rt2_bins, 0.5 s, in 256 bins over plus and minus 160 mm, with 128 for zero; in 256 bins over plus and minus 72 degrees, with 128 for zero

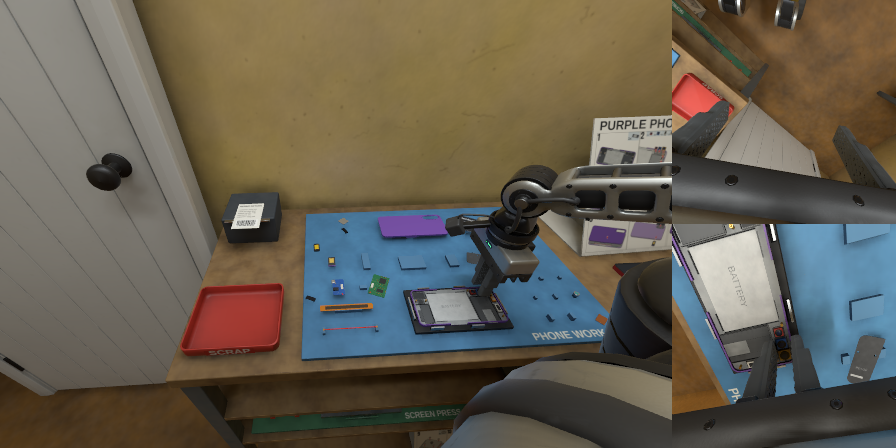R 233 -471 46, 0 0 -100, 85 -52 0, 16. L 300 150 305, 0 0 -100, 0 100 0, 110. Base. Head -35 39. Camera 110 -49 477, 63 -44 -64, -57 -82 0

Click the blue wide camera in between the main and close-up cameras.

0 128 128 124 128 128 128 255 128 128 128 128 128 128 0 128 128 128 128 128
